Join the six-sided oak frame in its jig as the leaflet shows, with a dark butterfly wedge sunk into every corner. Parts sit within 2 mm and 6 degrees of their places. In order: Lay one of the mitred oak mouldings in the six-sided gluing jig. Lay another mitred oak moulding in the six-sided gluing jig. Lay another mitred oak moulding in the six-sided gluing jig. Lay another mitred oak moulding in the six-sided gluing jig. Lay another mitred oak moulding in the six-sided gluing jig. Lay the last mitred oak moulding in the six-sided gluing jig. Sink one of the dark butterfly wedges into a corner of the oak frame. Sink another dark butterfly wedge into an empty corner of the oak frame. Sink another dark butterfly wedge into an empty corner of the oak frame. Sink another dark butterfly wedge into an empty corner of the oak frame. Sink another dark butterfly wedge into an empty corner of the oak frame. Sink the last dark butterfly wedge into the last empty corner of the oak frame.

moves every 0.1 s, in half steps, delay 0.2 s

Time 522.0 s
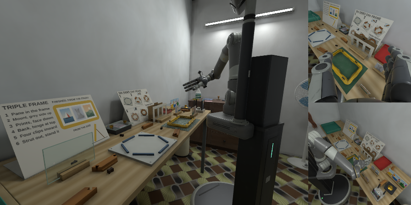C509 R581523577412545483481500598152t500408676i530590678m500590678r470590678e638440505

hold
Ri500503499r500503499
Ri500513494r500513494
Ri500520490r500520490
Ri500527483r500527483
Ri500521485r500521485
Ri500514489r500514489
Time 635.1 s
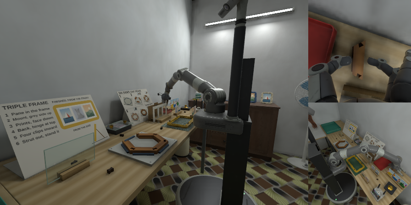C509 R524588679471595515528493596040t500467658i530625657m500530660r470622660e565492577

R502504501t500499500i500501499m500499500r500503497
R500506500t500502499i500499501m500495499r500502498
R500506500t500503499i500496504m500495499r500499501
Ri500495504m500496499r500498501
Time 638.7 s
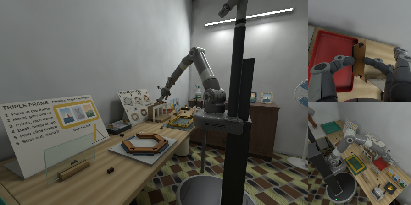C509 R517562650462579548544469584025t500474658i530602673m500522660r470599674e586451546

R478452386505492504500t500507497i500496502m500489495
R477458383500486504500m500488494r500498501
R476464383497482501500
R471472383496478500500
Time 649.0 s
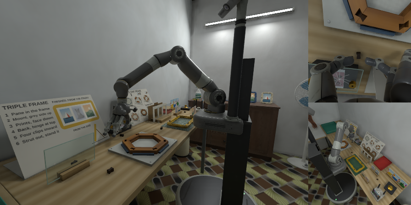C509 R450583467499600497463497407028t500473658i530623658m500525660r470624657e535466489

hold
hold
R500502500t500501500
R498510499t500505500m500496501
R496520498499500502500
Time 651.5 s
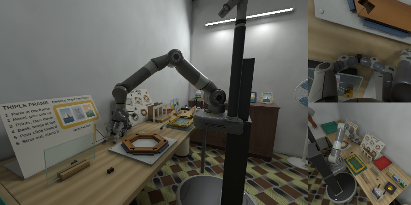C509 R449592467499600498468498405005t500483658i530618663m500512660r470617664e531471488

Ri500496503r500494504
Ri500494504r500492505
Ri500497502
R502498501
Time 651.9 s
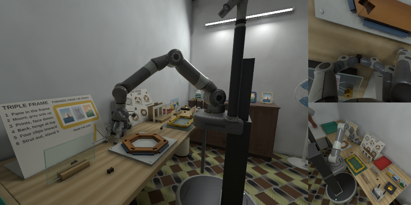C509 R449592467499600498468498405005t500483658i530611668m500512660r470610669e531471488

R504488500498502504500i500498501r500495503
R510474498497506507500
R521464492491510514500
R534466489486516520500i500497502m500491496r500498501
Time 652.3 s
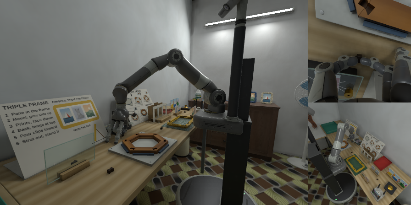C509 R449591467498600498467497405005t500483658i530607671m500512660r470604672e532469489

R546468486483520527500
R558470481480524533500
R574472475480530533500i500499500m500491495r500498500
R584472471481534531500
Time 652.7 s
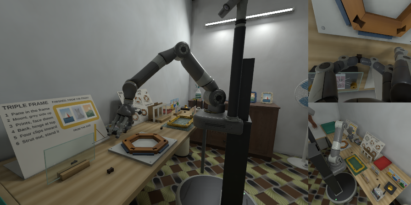C509 R457583464479597488457480412005t500483658i530604673m500512660r470601674e550453493

R584476467482536520500r500497501
R583482464483536508500i500497501r500496502
R576490465487536499500
R570494464490534493500i500495502e552484474
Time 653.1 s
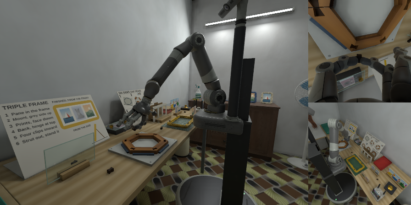C509 R472577458458589484444460428005t500483658i530603673m500512660r470598674e567445490

R571498462489536490500i500495502e546488482
R572502463489538486500e539492483
R570504460492538483500e527496484
R563506459495540478500e515500483
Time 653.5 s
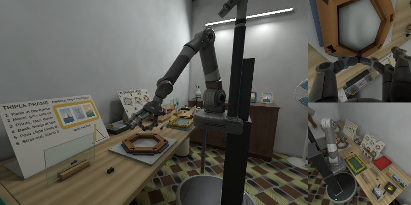C509 R490576449457590487424457452005t500483658i530597675m500512660r470595676e581440484

R561508460498540471500
R555506462500536467500
R545504466500530467500
R537504469501524470500
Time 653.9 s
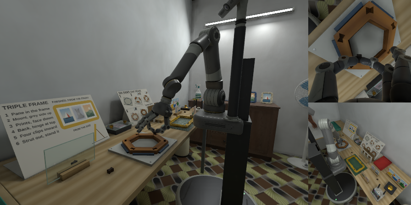C509 R503577442469595494408468475005t500483658i530596676m500512660r470595676e583440481

R529504476502520472500
R522502482502516477500
R516502485500512482500
R511502490499508488500
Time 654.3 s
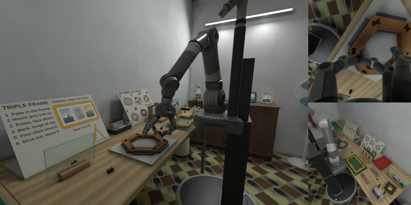C509 R512578435489599500401489494005t500483658i530595676m500512660r470595676e579442476

hold
hold
hold
R500500500501500498500
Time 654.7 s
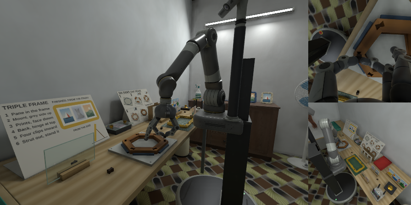C509 R514578433498600500400498501005t500483658i530595676m500512660r470595676e577443475

R501504503
R500508504
R500510504
R500510500
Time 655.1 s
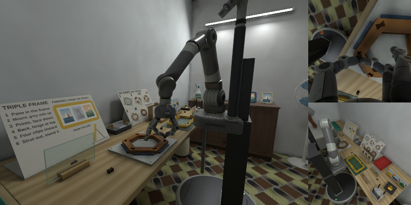C509 R515579433499600501400499501005t500483658i530595676m500512660r470595676e576444474

R500510500
R500510500
R500510500
R500508500
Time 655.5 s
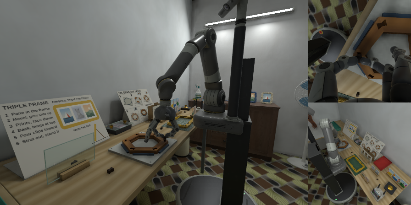C509 R514581434499600501400499501005t500483658i530595676m500512660r470595676e575444473

R500506500
R502506501
R502506501
R500508500
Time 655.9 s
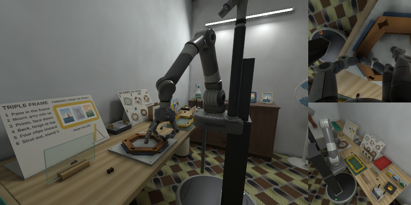C509 R514583433499600501400499501005t500483658i530595676m500512660r470595676e574445473

R499508502
R499508502
R500504500
hold
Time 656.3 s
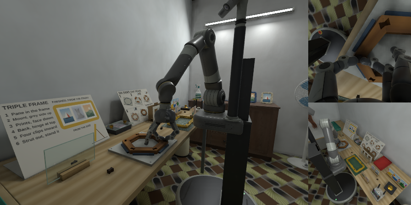C509 R514585434499600501400499501005t500483658i530595676m500512660r470595676e573445472

hold
Rt500505497m500493496
Rt500502499m500497499
Rt500499500m500501500
Rt500498500m500502500
Rt500496500m500504500
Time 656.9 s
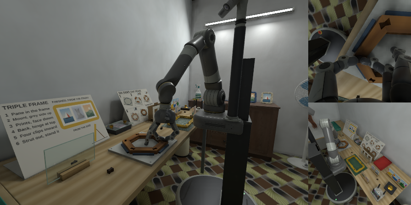C509 R515585434499600501400499501005t500483658i530595676m500512660r470595676e573445472

Rt500498500i500511494m500505500r500511494
Ri500519489m500503500r500519490
Ri500520488r500520488
Rt500498500i500517488m500502500r500515489
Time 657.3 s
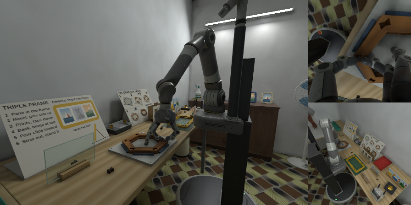C509 R514585434499600501400499501011t500481658i530598675m500515660r470597675e573445472

R500498500i500511492r500510492
R500496500t500499500i500507494r500511490
R500494500i500504497r500509492
R500490500r500505496
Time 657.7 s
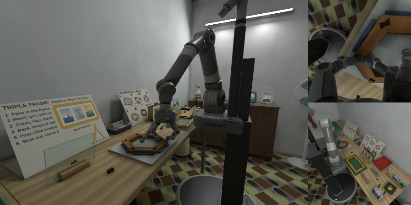C509 R515585434499600501400499501015t500480658i530621660m500517660r470616665e573445472

R504488502r500503497
R508490502r500504496
R513494501
R515498501
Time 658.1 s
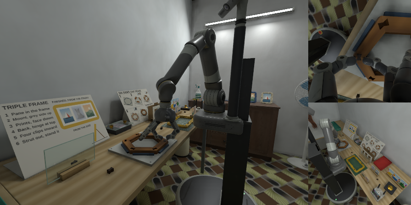C509 R515583434499600501400499501015t500479658i530625657m500518660r470622659e574445473

R513502500
R509508500
R504510500
R503512499
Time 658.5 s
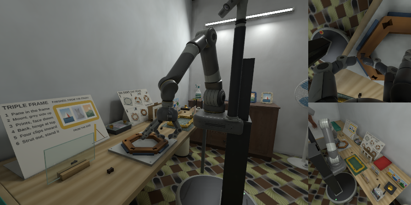C509 R518582434499600501400499501015t500479658i530625657m500518660r470625657e576444474

R502512501
R500510500
R500506500m500501500
hold
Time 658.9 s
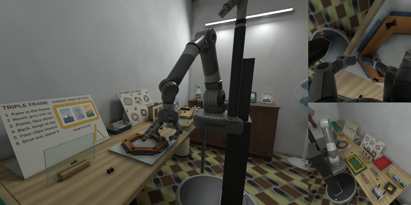C509 R518585434499600501400499501015t500479658i530625657m500518660r470625657e575445473

hold
Rm500502502
R502502501
R499488506497500501500m500502503
R500472513496500505500t500496500m500506503
R498472537492504512500t500494500m500507501
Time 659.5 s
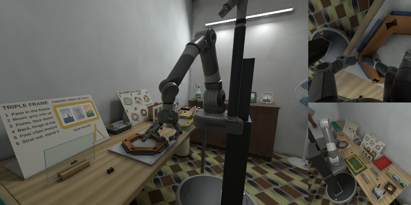C509 R518585434499600501400499501015t500479658i530625657m500518659r470625657e575445472

R494482559486508520500m500505499
R490492583486510520500
R485496603490512517500
R480500614497512507500
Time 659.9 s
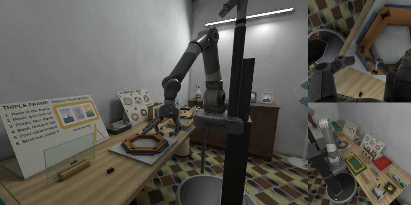C509 R517581441490599494401490504026t500475658i530625657m500524661r470625657e582440481

R478500622504512495500
R482504622507512490500
R490510619507512490500
R500512608507510490500
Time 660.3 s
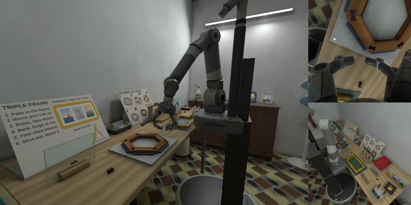C509 R513580465484598492402485513028t500474658i530625657m500525660r470625657e587438491

R504512595507508490500
R503510579507506490500
R502508567507506490500
R500504551505504489500
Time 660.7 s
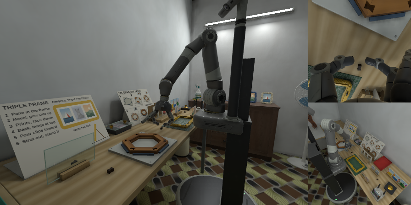C509 R513582489490599496402491520028t500474658i530625657m500525660r470625657e584439494

R500502538504502491500
R499502522503502495500
hold
hold
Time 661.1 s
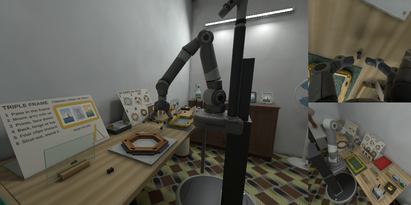C509 R513583501498600500403498523028t500474658i530625657m500525660r470625657e579440494

hold
R502510501502500501500t500505500m500495500
R502520501e486504487
R501524498t500501500m500499500
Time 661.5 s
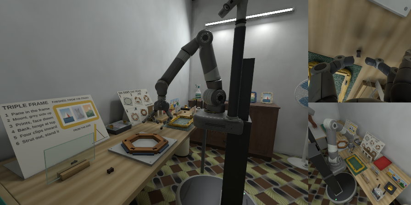C509 R513584502499600500403499523028t500474658i530625657m500525660r470625657e579440494

R501524498t500502499i500499501m500498498r500498502
R501522503t500501500i500500499m500498500r500500501
R499516502t500500499i500499500m500497499r500499501
R500512500t500502499i500497502m500494498r500495504
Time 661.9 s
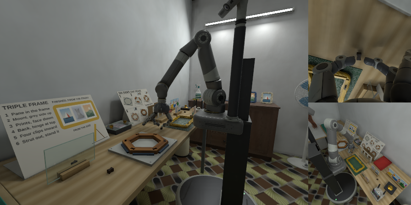C509 R513589502499600501403499523021t500477658i530625657m500521660r470624657e574441492

R500508500t500499500i500503497m500500501r500500499
Rt500502500i500505496m500498500r500503497
Rt500500501i500505496m500502502r500509492
Rt500503501i500506495m500497501r500506494
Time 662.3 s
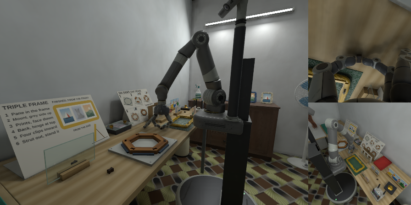C509 R513592502499600501403498523016t500478657i530618663m500517659r470618663e572442492

Rt500505501m500496501
Rt500505500m500495500r500503497
Rt500505500m500495500
Rt500504500m500495500
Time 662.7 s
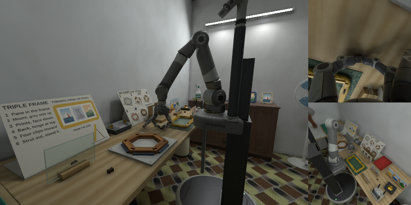C509 R513592502498600501403498523012t500480658i530623659m500516660r470620661e572442492

Rt500504500m500495500
Rt500500499i500501499m500497498
Rt500502497i500498502m500494495r500501499
Rt500504496i500494505m500491494r500497503
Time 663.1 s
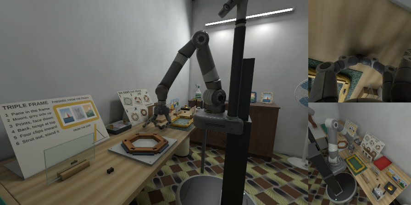C509 R513591502498600501403498523005t500484659i530623658m500512661r470620661e572442492

Rt500505496i500491507r500493505
Rt500506496i500491507m500491495r500493506
Rt500505497i500494504m500492496r500492505
Rt500504498i500498502m500495497r500492505
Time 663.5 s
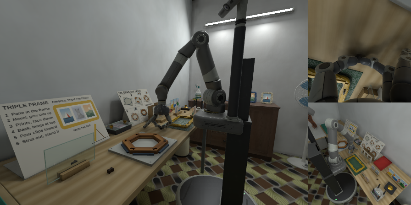C509 R513592502498600501403498523005t500483658i530616664m500511660r470616664e572442492

Rt500503498i500501499m500496498r500493504
Rt500504498m500495497r500493504
R501498498i500499500m500493497r500493504
R498484495499502502500i500495503r500492504
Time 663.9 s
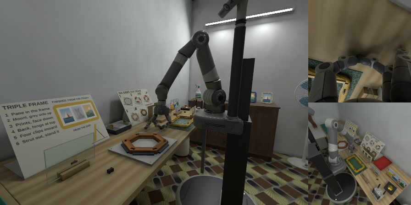C509 R513591502498600501403498523005t500483658i530609670m500512660r470607670e572442492

R492470489497506505500i500493504
R482470476496514514500t500505498i500493504r500494503
R471478462492522521500
R459484446489528524500t500505497i500496502m500493496r500497502
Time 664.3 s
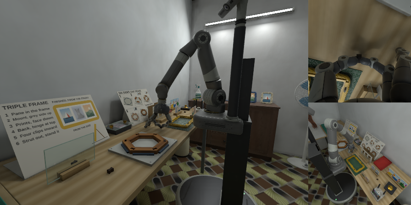C509 R512588501496600500403496525005t500483658i530605671m500511660r470599674e576441492

R449486434488536525500i500496502m500492496r500498501
R439482423488542521500t500506497m500491495
R432476415490544513500t500506496i500497501
R428476413493542501500
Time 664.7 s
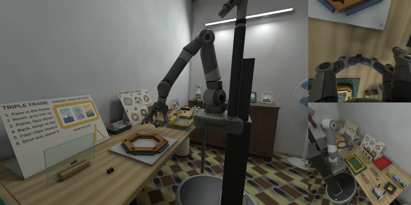C509 R503584490479598496413483546005t500483658i530600674m500511661r470596676e580440492

R428482418495540491500i500498501
R435488427499536484500i500498501
R444492436499530479500e443538433
R453494449499524478500
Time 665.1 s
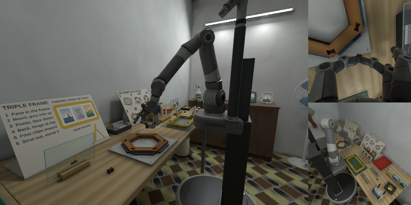C509 R488579472477597499433485573005t500483658i530596676m500511661r470595677e574443481

R464496459499518479500
R472498471499514484500
R481500480500510487500
R490500489
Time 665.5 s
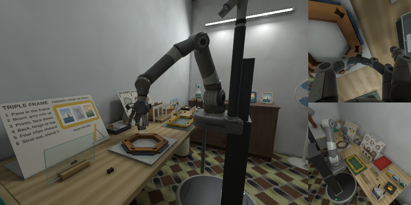C509 R478578460493600502447494585005t500483658i530595676m500511661r470595677e562451468

hold
hold
hold
R500502500
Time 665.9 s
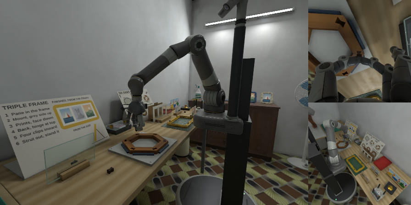C509 R475578457499600502451498587005t500483658i530595676m500511661r470595677e558455466

R502506501
R501508503498500499500
R502510501
R500510500
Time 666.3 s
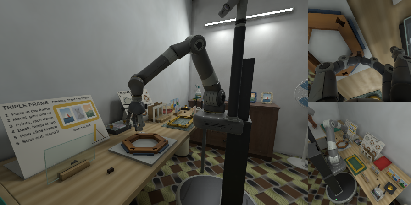C509 R475579457499600502450498587005t500483658i530595676m500512661r470595677e558455466

R500510500
R499510502
R501510503
R502510501
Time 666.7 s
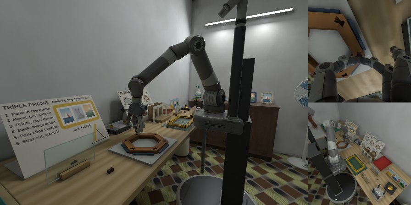C509 R475581457499600501450499587005t500483658i530595676m500512661r470595677e557455466

R500510500
R500508500
R500506500
R500506500
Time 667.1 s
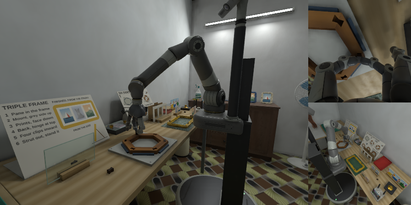C509 R475583457499600501450498587005t500483658i530595676m500512661r470595677e556456465

R500508500
R500508500
hold
hold
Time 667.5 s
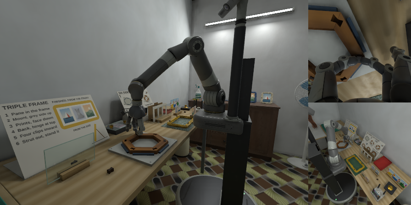C509 R475585457499600501450498587005t500483658i530595676m500512661r470595677e555457465

Rt500505498m500492496
Rt500502499m500497498
Rt500499500m500501500
Rt500498500m500502500
